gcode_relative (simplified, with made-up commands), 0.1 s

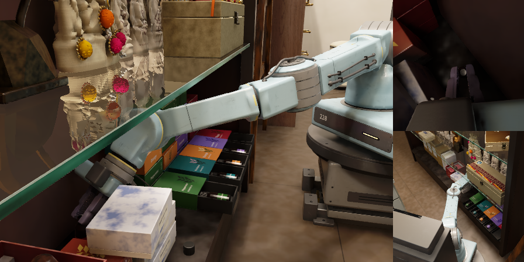R 880 184 69, 66 25 -70, 47 -87 13, 14. Base. Camera 875 783 417, -31 -90 -31, -94 33 0

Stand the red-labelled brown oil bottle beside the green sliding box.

G91 G1 X-5.6 Y-3.8 Z6.1 A0.6 B1.0 C-3.6 S0.2
